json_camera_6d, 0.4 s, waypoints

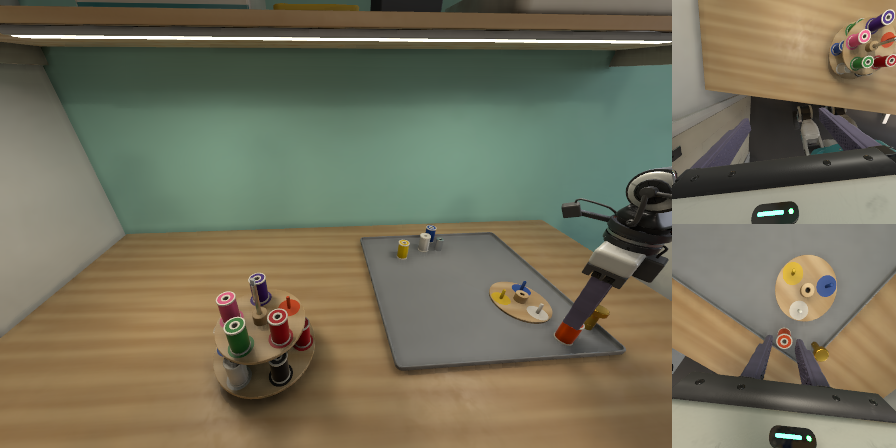R 468 174 487, 0 87 50, 84 -27 47, 42. L -355 102 174, 0 87 50, 94 -17 29, 128. Base. Head -20 30. Camera 472, 0 -87 -50
{"right": {"position": [0.468, 0.174, 0.487], "rotation": [-0.543, -0.419, 0.728, 0.840, -0.272, 0.470], "gripper": 0.042}, "left": {"position": [-0.355, 0.102, 0.174], "rotation": [-0.340, -0.469, 0.815, 0.940, -0.171, 0.294], "gripper": 0.128}, "base": [0.000, 0.000, 0.000], "head": [-0.346, 0.523]}

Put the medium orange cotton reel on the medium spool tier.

{"right": {"position": [0.468, 0.207, 0.506], "rotation": [-0.542, -0.419, 0.728, 0.840, -0.272, 0.469], "gripper": 0.042}, "left": {"position": [-0.355, 0.102, 0.174], "rotation": [-0.340, -0.470, 0.815, 0.940, -0.171, 0.294], "gripper": 0.128}, "base": [0.000, 0.000, 0.000], "head": [-0.344, 0.524]}
